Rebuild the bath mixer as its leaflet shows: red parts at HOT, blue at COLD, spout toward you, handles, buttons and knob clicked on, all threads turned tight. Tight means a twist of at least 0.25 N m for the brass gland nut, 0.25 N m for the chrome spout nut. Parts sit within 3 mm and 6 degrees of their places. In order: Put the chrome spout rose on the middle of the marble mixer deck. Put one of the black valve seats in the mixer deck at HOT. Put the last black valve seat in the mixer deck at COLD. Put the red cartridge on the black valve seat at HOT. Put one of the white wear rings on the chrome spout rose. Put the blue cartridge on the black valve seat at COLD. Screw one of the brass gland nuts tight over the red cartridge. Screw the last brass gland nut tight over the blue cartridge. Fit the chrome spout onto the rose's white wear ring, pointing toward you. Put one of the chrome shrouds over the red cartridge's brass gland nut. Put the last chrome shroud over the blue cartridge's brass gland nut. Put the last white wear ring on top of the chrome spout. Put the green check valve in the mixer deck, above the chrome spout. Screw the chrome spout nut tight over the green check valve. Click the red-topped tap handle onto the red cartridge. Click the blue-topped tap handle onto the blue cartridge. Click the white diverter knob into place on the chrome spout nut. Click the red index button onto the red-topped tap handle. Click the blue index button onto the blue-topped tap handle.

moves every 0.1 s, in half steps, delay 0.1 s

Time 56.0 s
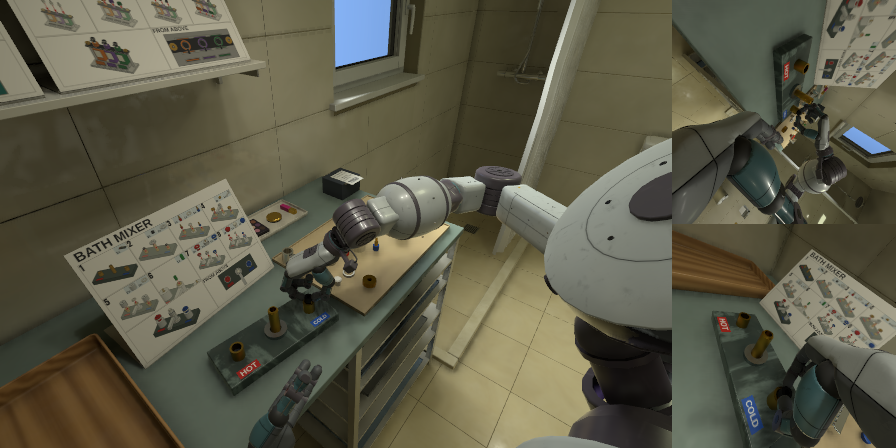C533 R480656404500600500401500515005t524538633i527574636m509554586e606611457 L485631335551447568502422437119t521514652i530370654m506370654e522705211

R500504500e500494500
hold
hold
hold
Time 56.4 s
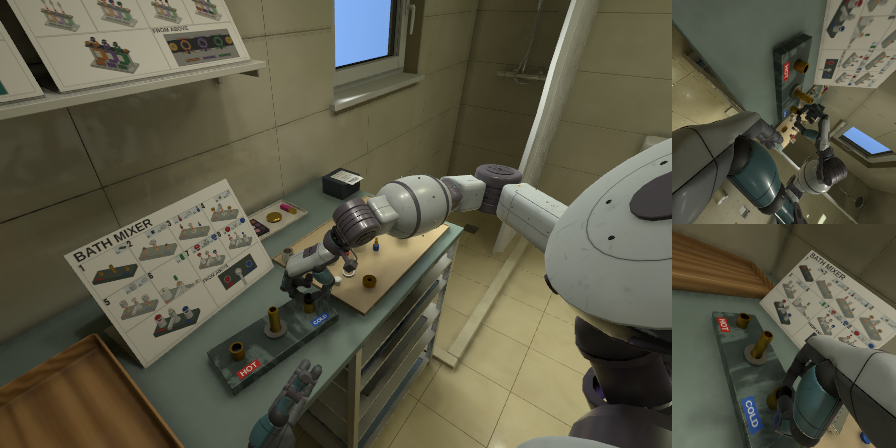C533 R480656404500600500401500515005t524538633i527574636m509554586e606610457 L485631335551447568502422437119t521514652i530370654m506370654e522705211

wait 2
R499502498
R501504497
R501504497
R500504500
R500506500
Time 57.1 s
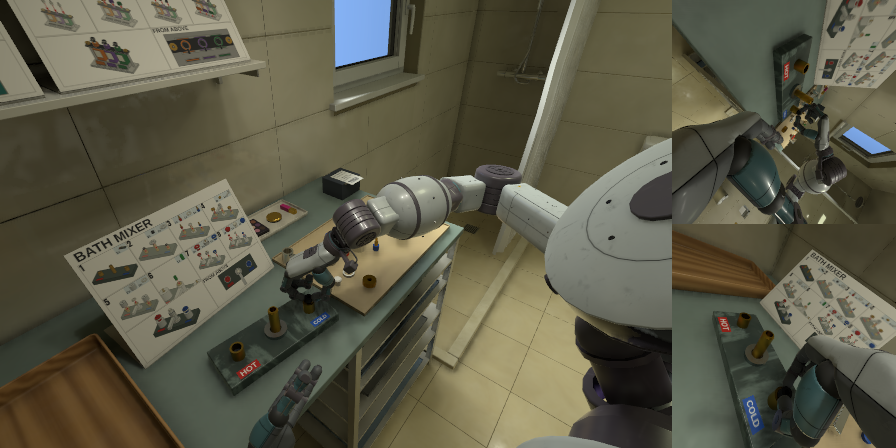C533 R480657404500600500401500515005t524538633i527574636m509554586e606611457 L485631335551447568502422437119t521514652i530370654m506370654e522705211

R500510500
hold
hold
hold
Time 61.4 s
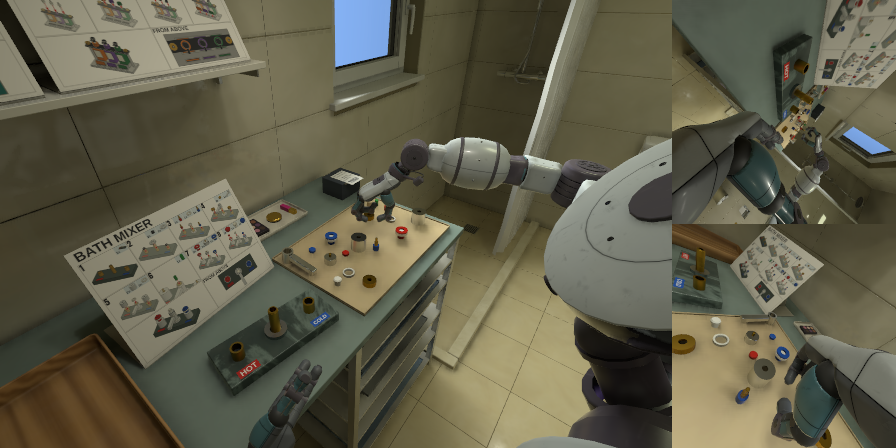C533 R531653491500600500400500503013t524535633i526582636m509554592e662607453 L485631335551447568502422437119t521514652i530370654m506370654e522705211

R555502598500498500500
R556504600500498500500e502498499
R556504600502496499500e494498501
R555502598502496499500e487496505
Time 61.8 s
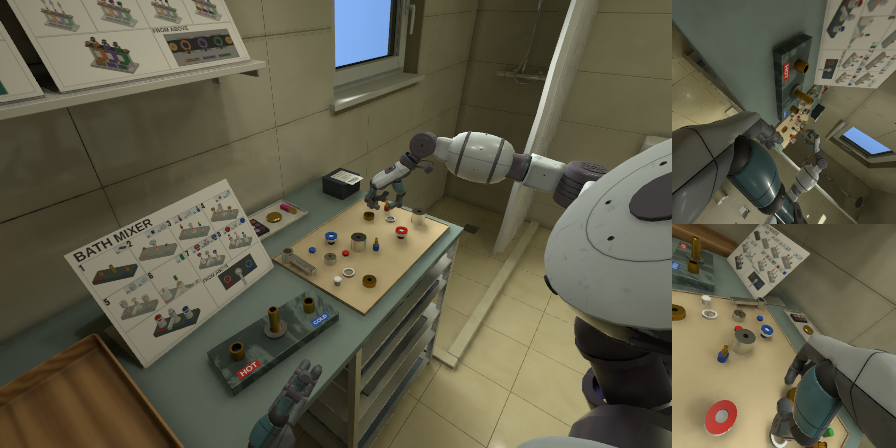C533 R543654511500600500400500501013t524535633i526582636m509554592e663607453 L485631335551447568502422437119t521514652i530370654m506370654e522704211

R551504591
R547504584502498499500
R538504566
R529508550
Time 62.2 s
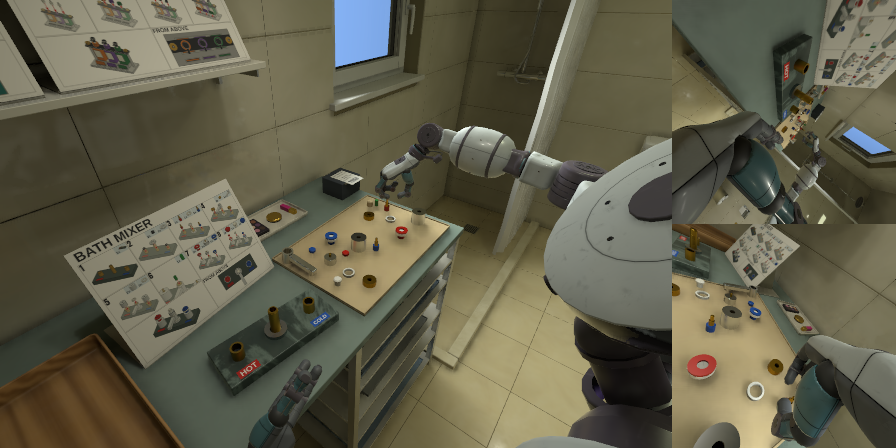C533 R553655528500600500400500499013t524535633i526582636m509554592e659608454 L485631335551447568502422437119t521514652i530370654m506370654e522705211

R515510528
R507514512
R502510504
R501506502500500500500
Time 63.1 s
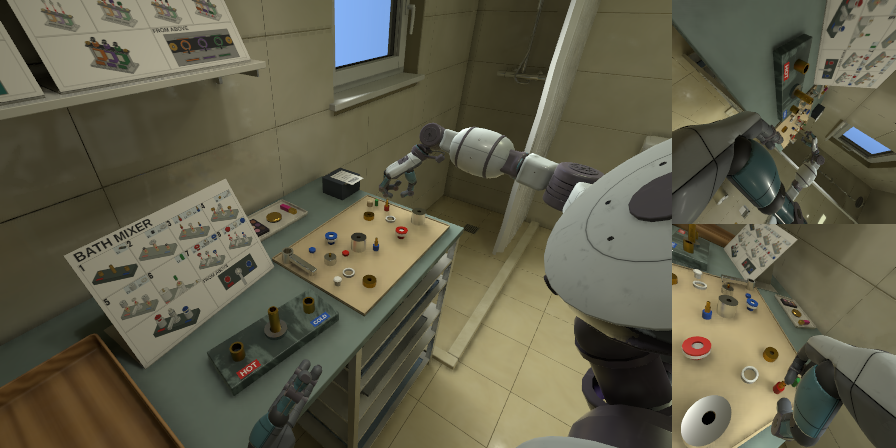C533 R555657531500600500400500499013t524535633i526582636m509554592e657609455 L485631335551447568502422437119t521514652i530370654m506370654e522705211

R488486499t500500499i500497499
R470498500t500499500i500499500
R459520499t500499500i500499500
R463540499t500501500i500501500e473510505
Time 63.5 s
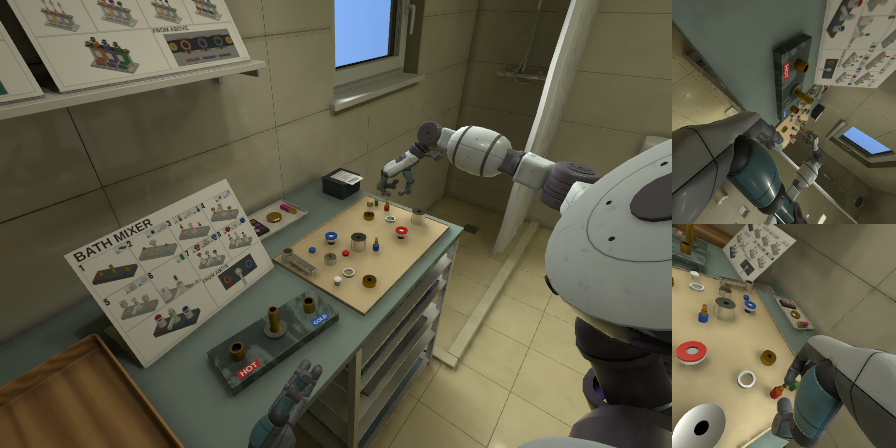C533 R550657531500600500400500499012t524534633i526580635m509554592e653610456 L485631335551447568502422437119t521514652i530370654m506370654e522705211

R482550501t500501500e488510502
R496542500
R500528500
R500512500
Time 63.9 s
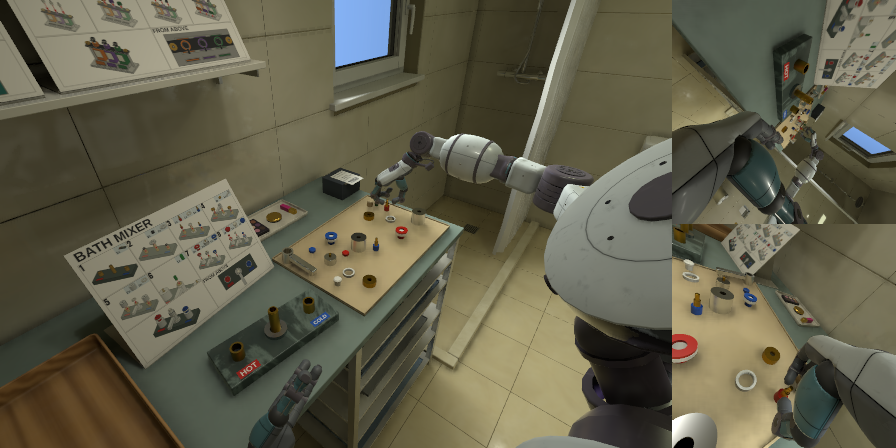C533 R548665532500600500400500499012t524535633i526581635m509554592e651612456 L485631335551447568502422437119t521514652i530370654m506370654e522705211

hold
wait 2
Rt500501500i500498500
Rt500505500i500495500
hold
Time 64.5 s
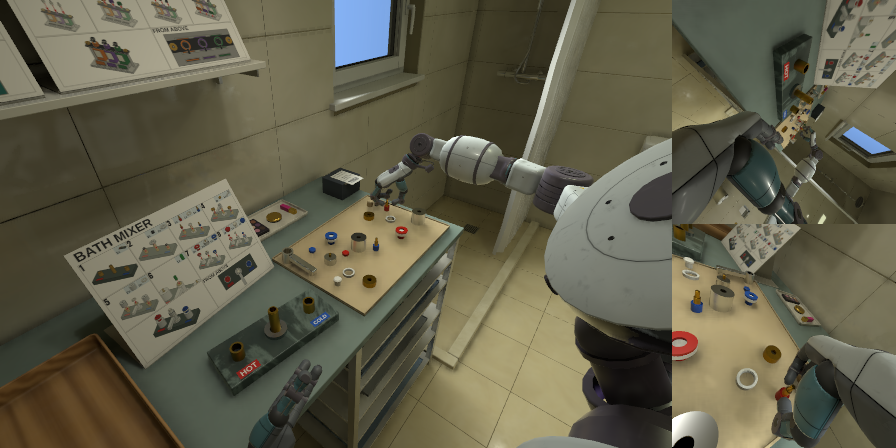C533 R548666532500600500400500499011t524536633i526580635m509554592e652612456 L485631335551447568502422437119t521514652i530370654m506370654e522705211

Ri501495500
Ri501495500
Ri501495500
Rt500502500i500495500
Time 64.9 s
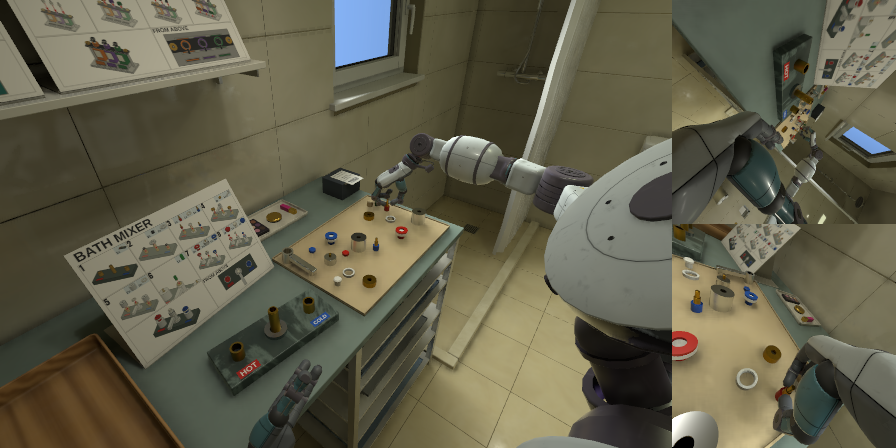C533 R548666532500600500400500499003t524540633i527574635m509554592e652612456 L485631335551447568502422437119t521514652i530370654m506370654e522705211

Rt500503500i500495500
Rt500504500i500495500
Rt500500499i500499499
Rt501502499i501498498m500500497
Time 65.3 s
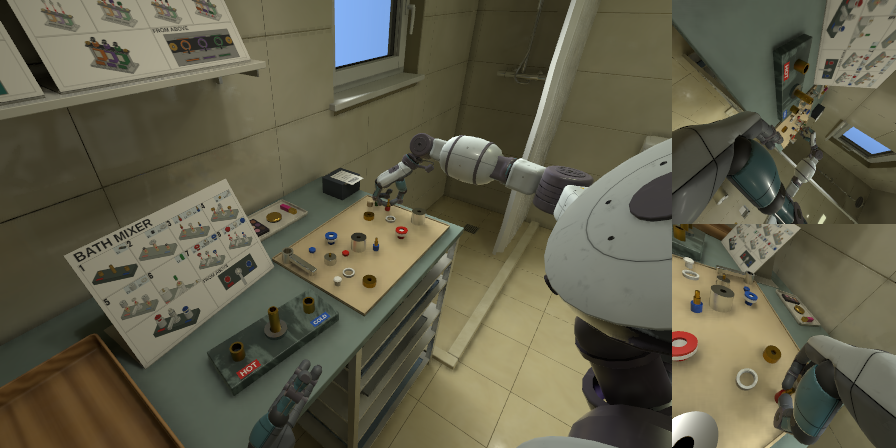C533 R548666532500600500400500499000t524542633i527570636m509554592e652612456 L485631335551447568502422437119t521514652i530370654m506370654e522705211

Rt500500499m500500496
Rt500503500i500497499
Ri500497499m500500497
Rm500500497
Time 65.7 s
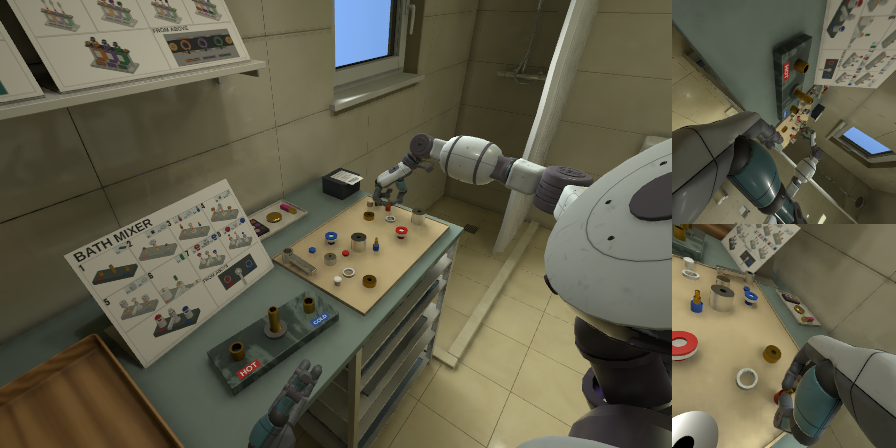C533 R548666532500600500400500499000t524542633i527570636m509554589e652612456 L485631335551447568502422437119t521514652i530370654m506370654e522705211

hold
hold
R500492500
R500480500
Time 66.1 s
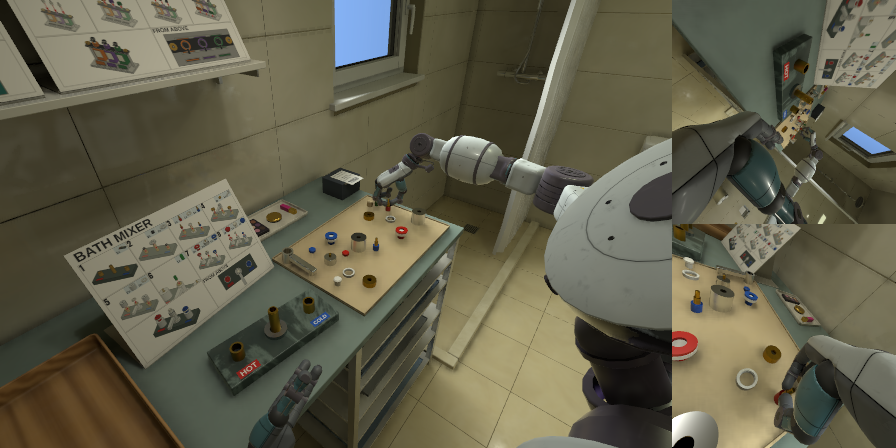C533 R548666532500600500400500499000t524542633i527570636m509554586e652612456 L485631335551447568502422437119t521514652i530370654m506370654e522705211

R498458496
R492442489
R477440465500498500500
R462454441e509480500
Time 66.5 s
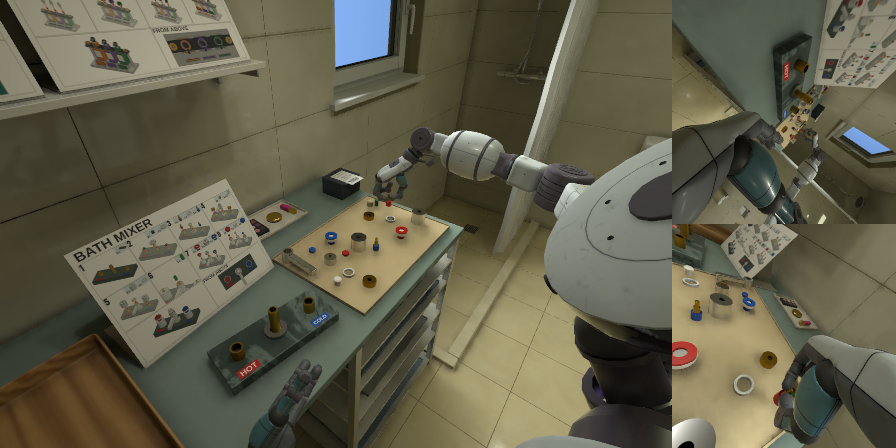C533 R547657530499600500400499499000t524542633i527570636m509554586e652609456 L485631335551447568502422437119t521514652i530370654m506370654e522705211

R449470418e513482500
R441480407500498500500
R438486402
R438486402t501502499m500501499
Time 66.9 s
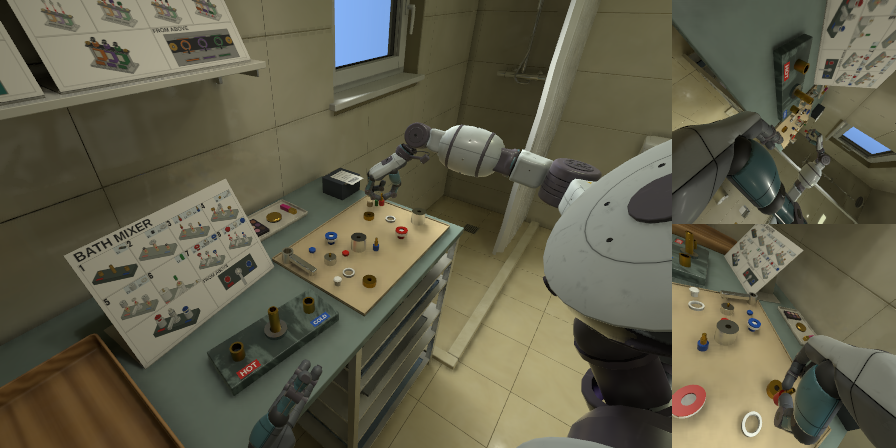C533 R536651513500600501400500497000t524542633i527570636m509554586e654607456 L485631335551447568502422437119t521514652i530370654m506370654e521705211

R438488402498498501500t501503498i501496498m500501498e494492501
R438488402t501504498m500501497
R435486401m500500497
R437490400m500500497
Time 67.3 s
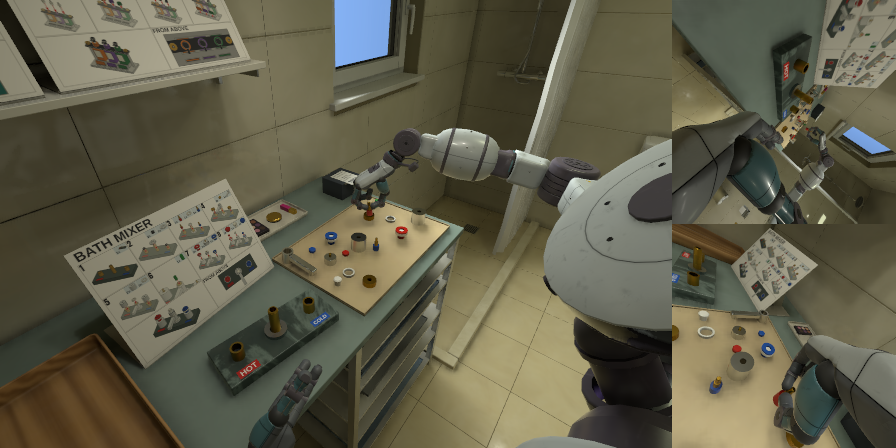C533 R523648493500600501400500497000t524543633i527570636m509555584e652606456 L485631335551447568502422437119t521514652i530370654m506370654e522705211

R437488400500498500500
R438488402e463492506
R436486403498498501500e458492507
R436486403498498501500e454492507
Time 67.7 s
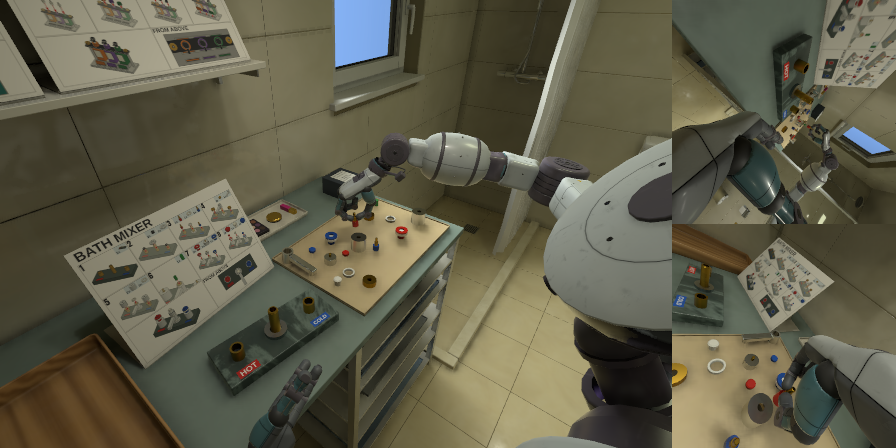C533 R509646473500600501400500496000t524543633i527570636m509555581e644605458 L485631335551447567502422437119t521514652i530370654m506370654e522705211

R437488400e445494507
R437488400500498500500e442492506
R437488400e437494505
R436486403498498501500e436492503
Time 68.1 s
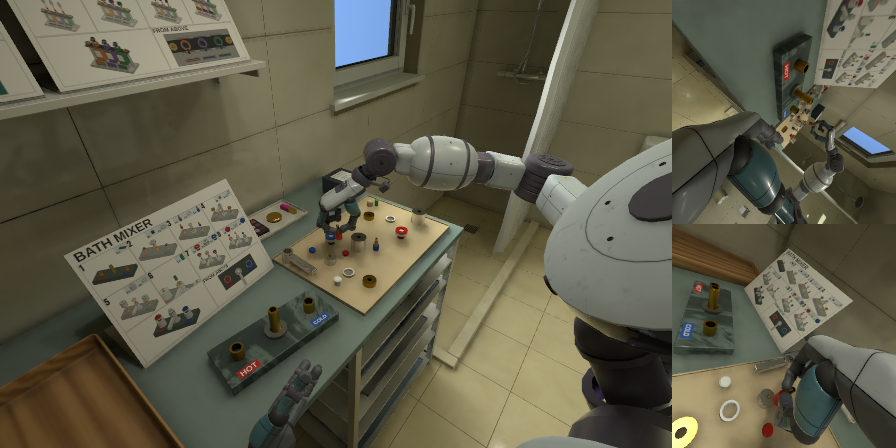C533 R496644453500600500400500495000t524543633i527570636m509555581e632604459 L485631335551447568502422437119t521514652i530370654m506370654e522705211

R438486402
R438488402500498500500
R437488400t500502500
R437488400501498502500m500500502e421488492
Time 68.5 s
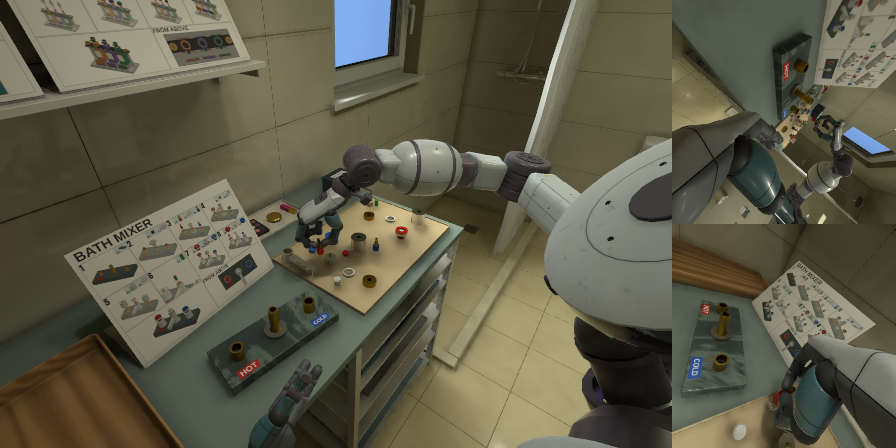C533 R483641433500600500400500493000t524543633i527570636m509555581e616603459 L485631335551447568502422437119t521514652i530370654m506370654e522705211

R437486400m500500503e417484490
R438486402e413484486
R438490402500498500500m500500502e411490482
R436486403e411486478
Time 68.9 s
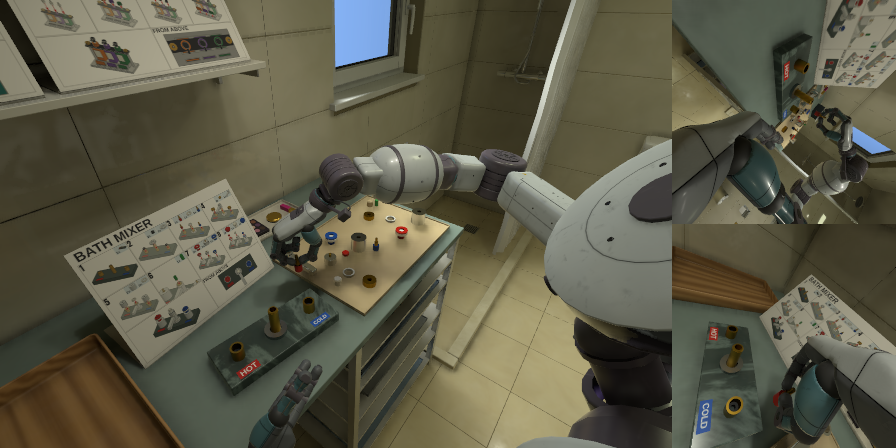C533 R470638413500600500400500493000t524542633i527569636m509555584e599599456 L485631335551447568502422437119t521514652i530370654m506370654e522705211

R437488400500498500500e405488471
R437488400e405488467
R437488400498498501500e408486463
R439488403e410486460
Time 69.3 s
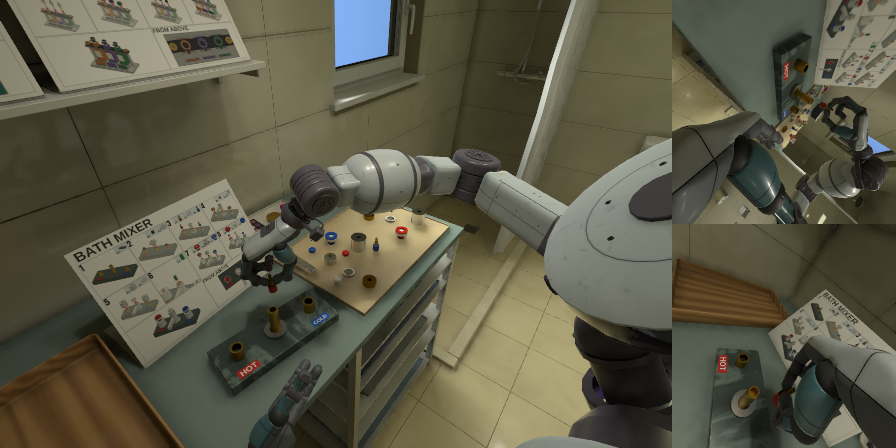C533 R457636393500600500400500491000t524542633i527569636m509555585e579597450 L485631335551447568502422437119t521514652i530370654m506370654e522705211

R441494407501498502500e413490456
R446508413501498502500e423498457
R460536433
R473560458
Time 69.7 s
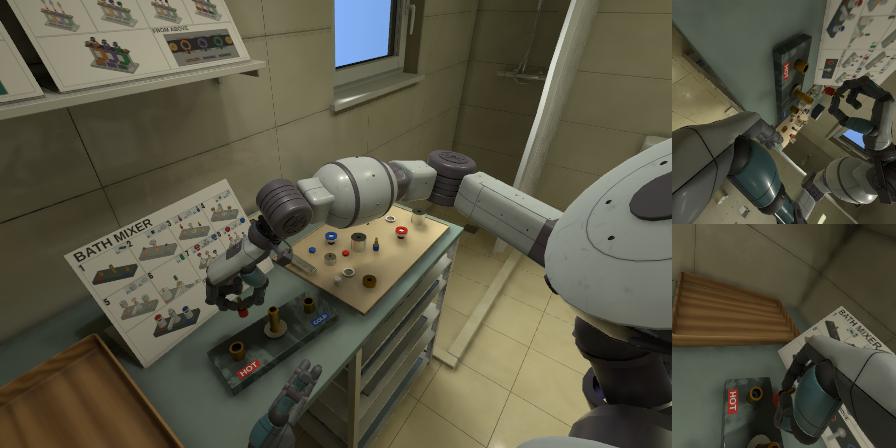C533 R445636374500600500400500490000t524542633i527569636m509555585e563596442 L485631335551447567502422437119t521514652i530370654m506370654e522705211

R488564482t501503499
R497554495
R502538499t501502499i500497499
R500526500e504510503
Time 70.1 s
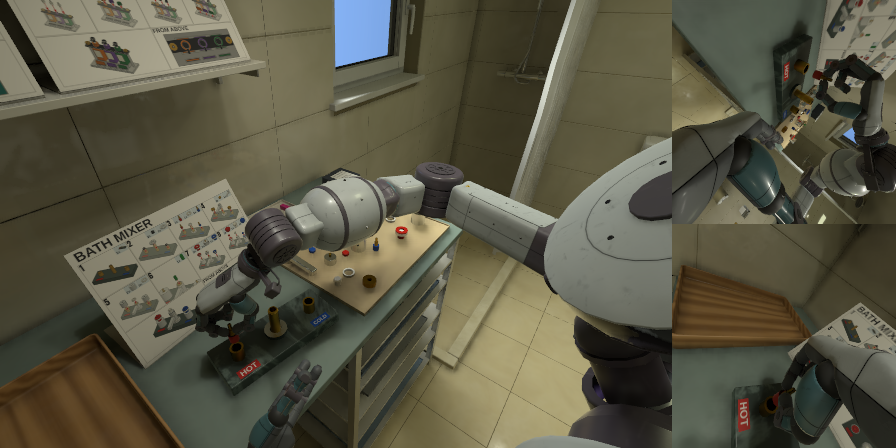C533 R442648371500600500400500490000t524543633i527569636m509555585e561603441 L485631335551447568502422437119t521514652i530370654m506370654e522705211

R500514500
hold
hold
hold
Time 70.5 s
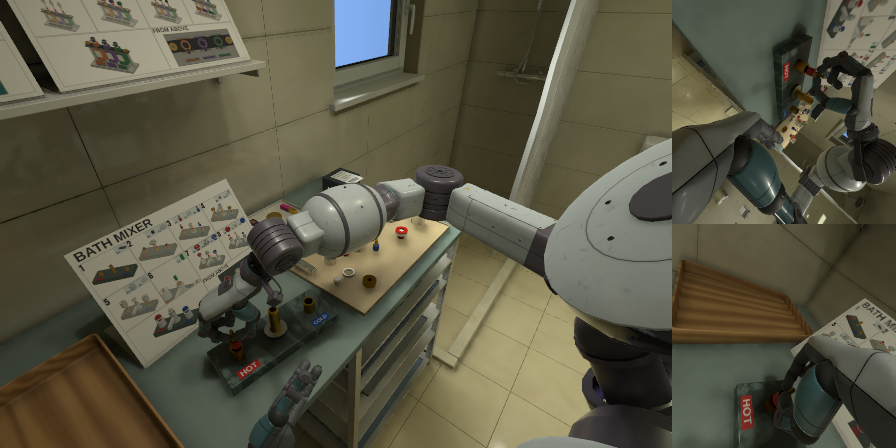C533 R442650371500600500400500490000t525542633i527569636m509555585e561603441 L485631335551447568502422437119t521514652i530370654m506370654e522705211

hold
R502500499505500504500
R502502499506500508500
R501502497507500510500
R502504499506500508500
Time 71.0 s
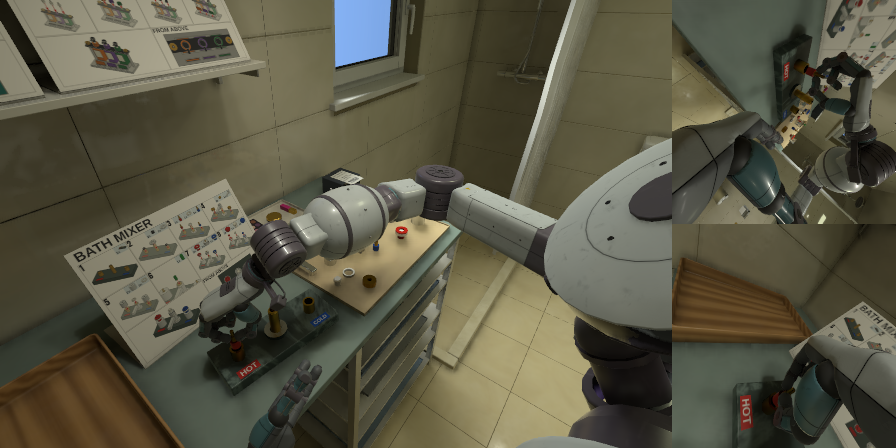C533 R442651371496600504401496490000t525542633i527569636m509555585e562603441 L485631335551447568502422437119t521514652i530370654m506370654e522705211

R502508499504500507500
R500512500
R500518500500500500500
R500522500
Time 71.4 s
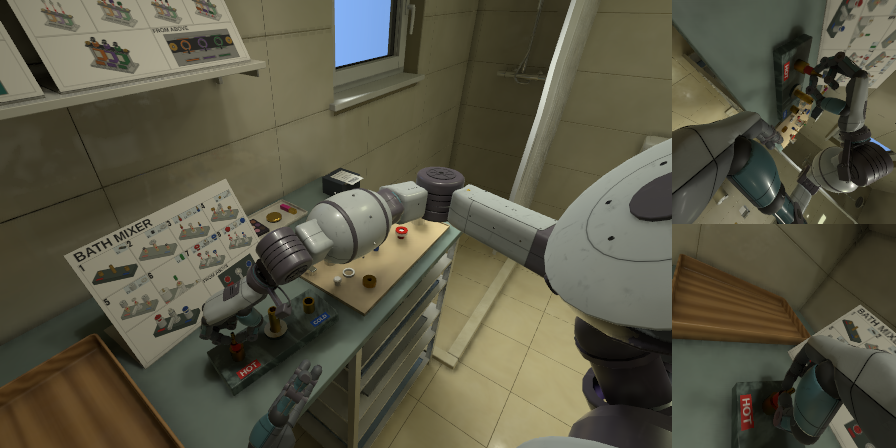C533 R442653370493600505401493490000t525542633i527569636m509555585e563605442 L485631335551447568502422437119t521514652i530370654m506370654e522705211

R500522500
R500516500
R500508500
hold
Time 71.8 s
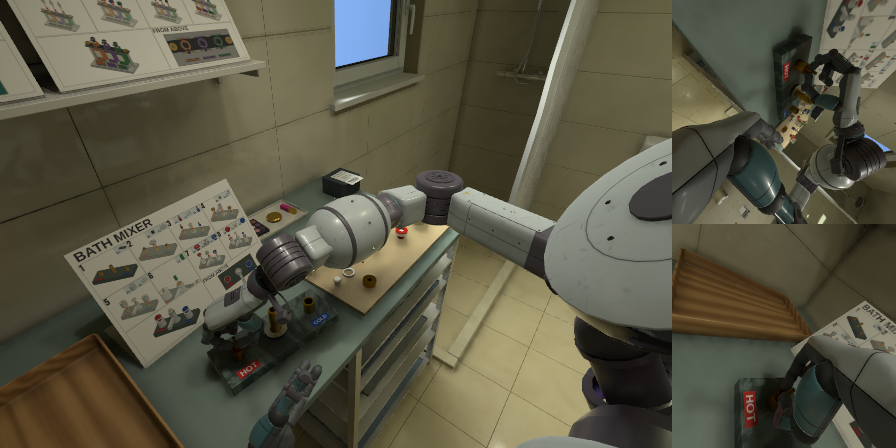C533 R442656370493600505401494490000t525542633i527569636m509555585e563607442 L485631335551447568502422437119t521514652i530370654m506370654e522705211

hold
hold
hold
Rt500501500i500499499
R501498502t500500501i500499500
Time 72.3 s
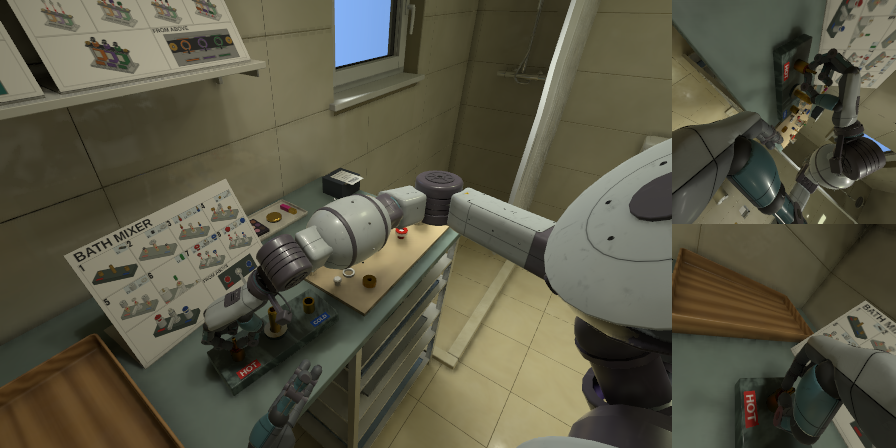C533 R442656370493600505401494490000t525542633i527569636m509555585e563607442 L485631335551447568502422437119t521514652i530370654m506370654e522705211

Rt500499500i500501500
R500494500
R500486500t500499499i500502499
R500472500t500498500i500502500e497478499
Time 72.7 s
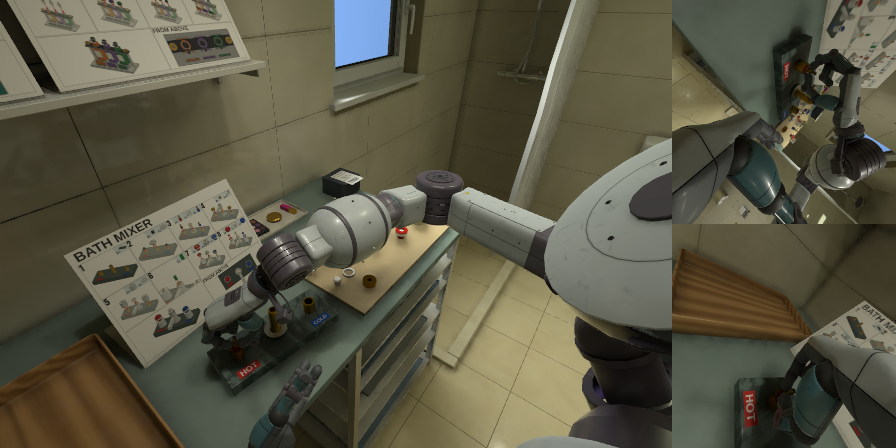C533 R442655371493600505401493490001t524541633i527570636m509555585e563607442 L485631335551447568502422437119t521514652i530370654m506370654e522705211

R504450503t500495500i499507500m500500502e501464502
R509430509t500492500i499510500m500499505e507458505
R525428525497502499500t500490500i499512499m500500506e531464520
R542442544494502497500t500490499i499511499m500500505e553476531
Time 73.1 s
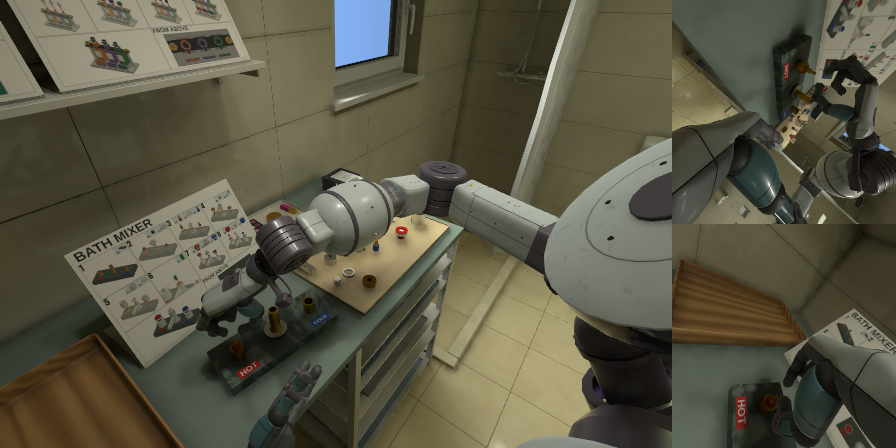C533 R444643372493600505401493490013t524534633i526580636m509554589e565599443 L485631335551447568502422437119t521514652i530370654m506370654e522705211

R559472564491502496500t500490501i499510499m500500503e574494540
R570496576489504497500t500493500i499507500m500500502e593510546
R577518579489504497500t500497500e604522546
R577520579489504497500t500501500e602522538
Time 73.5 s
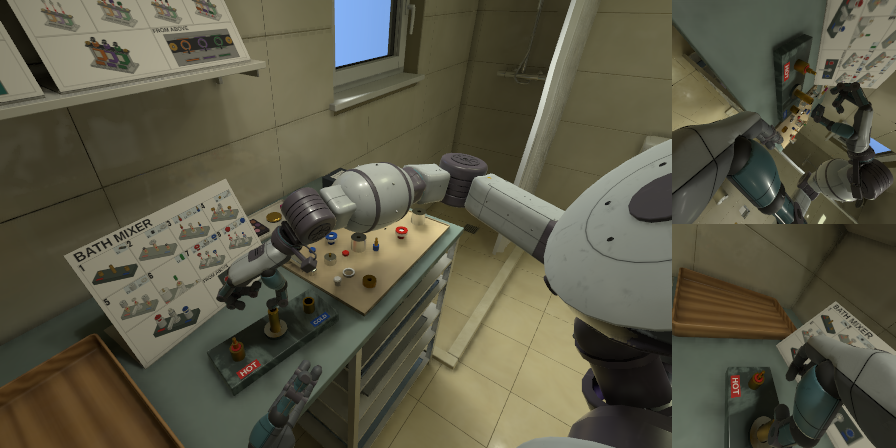C533 R458640386494600499400494493027t524524633i525590635m509554592e583600452 L485631335551447568502422437119t521514652i530370654m506370654e522705211

R576524577491502496500t500501500e605522535
R575522580491502496500e604520528
R577524579489504497500e605520523
R575520580489504497500e605516518
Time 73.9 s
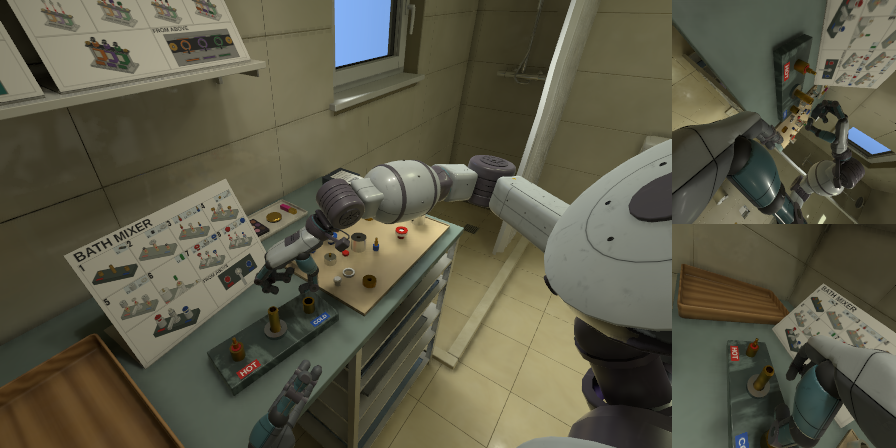C533 R474645402496600492400496496026t524526633i525591635m509554592e605605458 L485631335551447568502422437119t521514652i530370654m506370654e522705211

R576524577489504497500e604516512
R576522577489504497500e601514507
R577522579489502497500e601514502
R577524579491502496500e595512499
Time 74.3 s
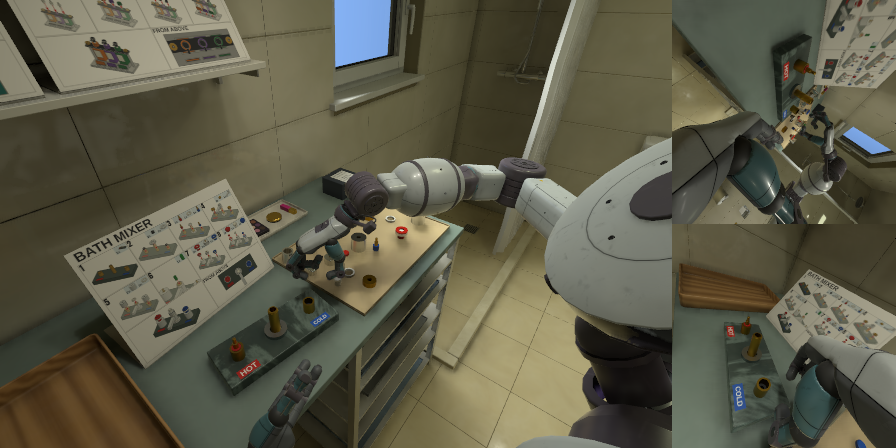C533 R490650417497599485400497498026t524526633i525591635m509554592e627608459 L485631335551447568502422437119t521514652i530370654m506370654e522705211

R575522580491504496500e593508496
R576524577489504497500e588506491
R572520575489504497500e583504490
R565520567491502496500e571504489
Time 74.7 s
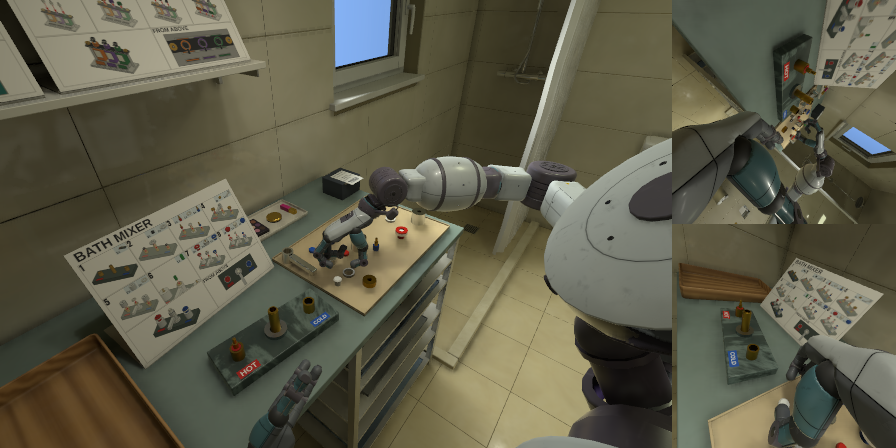C533 R506654432498598478400498501026t524526633i525591635m509554592e645609457 L485631335551447568503422437119t521514652i530370654m506370654e522705211

R553518556492502498500e553504490
R542512544495502498500
R529508530
R518504520499500498500
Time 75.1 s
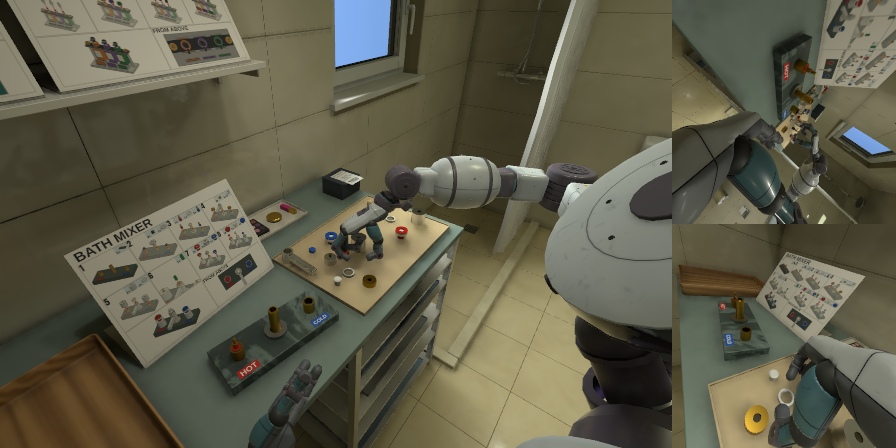C533 R515657442499597474400499502026t524526633i525591635m509554592e655610455 L485631335551447568502422437119t521514652i530370654m506370654e522705211

R507504510
hold
hold
hold
hold
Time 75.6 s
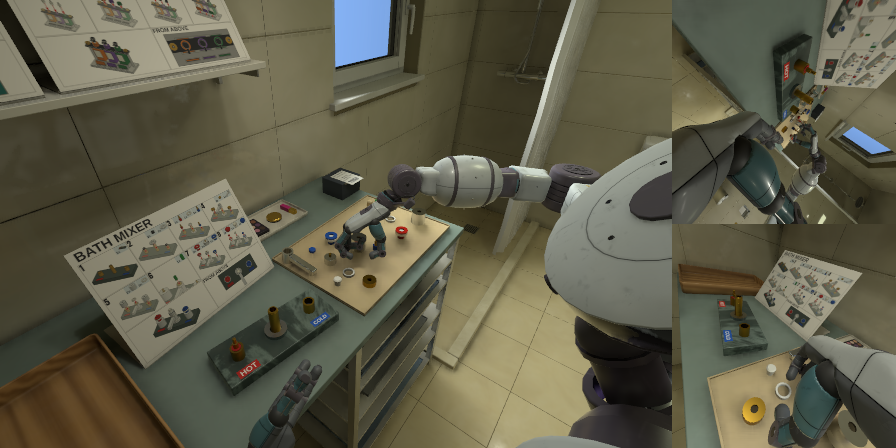C533 R516657443499596474400500502026t524526633i525591635m509554592e655610455 L485631335551447568502422437119t521514652i530370654m506370654e522705211

R493510499
R484522500
R468540499
R459552499
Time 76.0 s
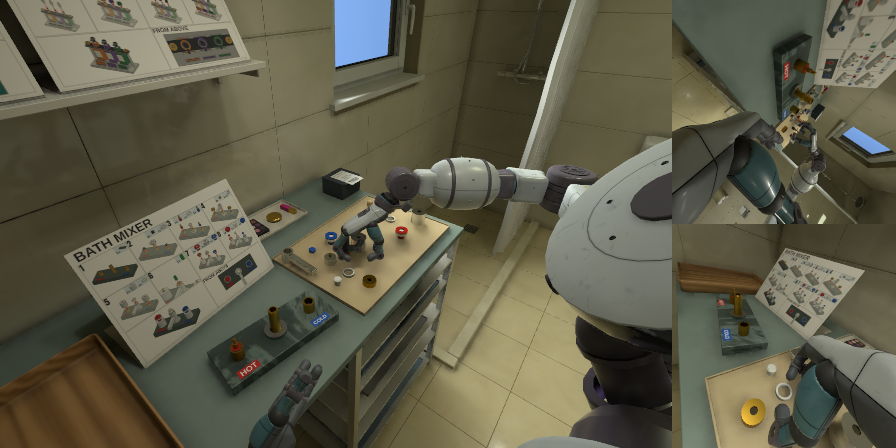C533 R513661443500596474400500502026t524526633i525591635m509554592e652612456 L485631335551447568502422437119t521514652i530370654m506370654e522705211

R463554499
R477548499e479514502
R491536500e489506501
R498524501
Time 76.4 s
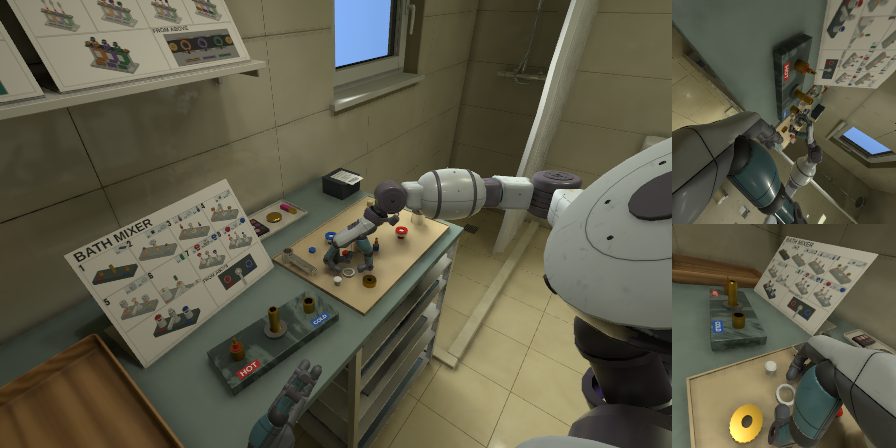C533 R507671443500596473400500502026t524526633i525591635m509554592e647615457 L485631335551447568502422437119t521514652i530370654m506370654e522705211

R500512500
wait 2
R502502499t500502500i500499500
R502500499t500505500i500496500
hold
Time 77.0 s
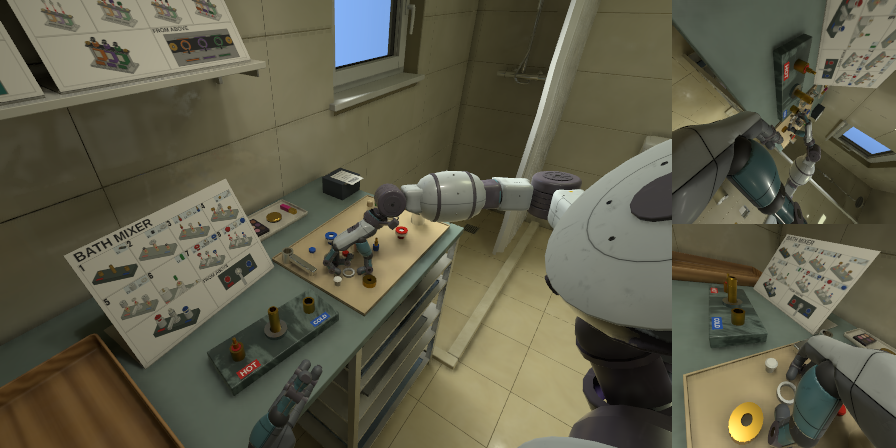C533 R507672443499597474400500502026t524526633i525590635m509554592e647616457 L485631335551447568502422437119t521514652i530370654m506370654e522705211

R500500500t500504500i500496500
Ri501496500
Rt500502500i501496500
Ri500496501
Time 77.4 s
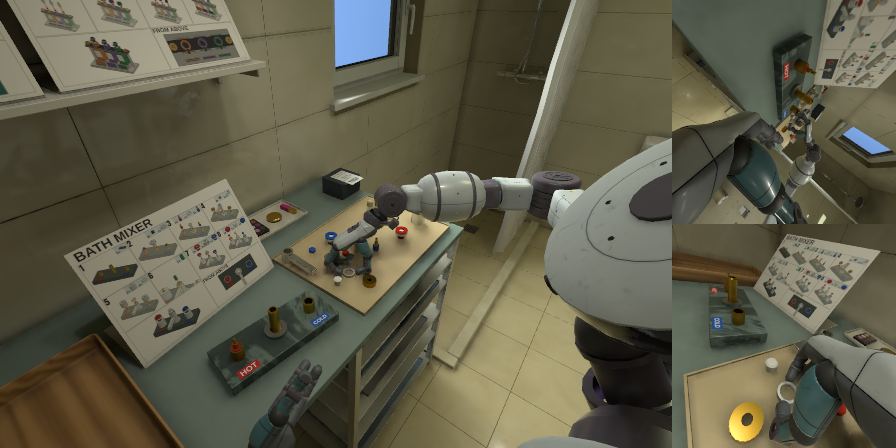C533 R508672443500596474400500502019t525531633i526585635m509554592e647616456 L485631335551447568502422437119t521514652i530370654m506370654e522705211

Rt500499500i500501500
Rt500500499i500499500m500500499
R500500500t500502499i500498499m500499496
hold
Rt500503500i500497499m500500496
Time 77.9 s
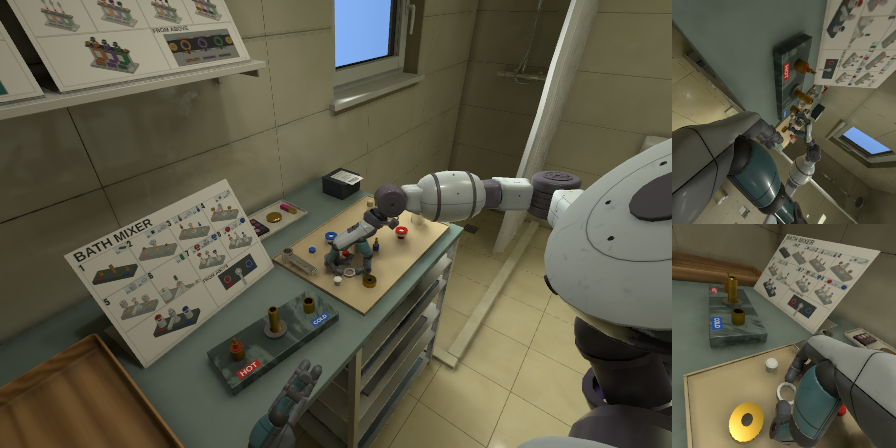C533 R507672443500596474400500502017t525531633i526583635m509554590e647616457 L485631335551447568502422437119t521514652i530370654m506370654e522705211

Ri501496499m500500496
Rm500500496
Rt500503499m500500496
Rm500500496
